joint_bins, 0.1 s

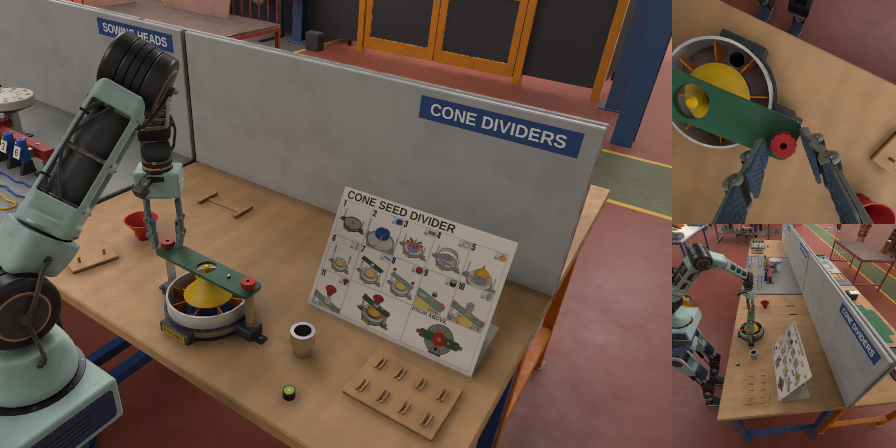R joints 7 41 46 102 -36 53 -164, 473 222 1009, 0 0 -100, -63 78 0, 44. Torso joints 448. Base. Camera -215 -677 1714, 72 46 -52, 56 -83 5

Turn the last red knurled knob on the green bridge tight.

129 130 129 126 128 131 123 37 128 128 128 128
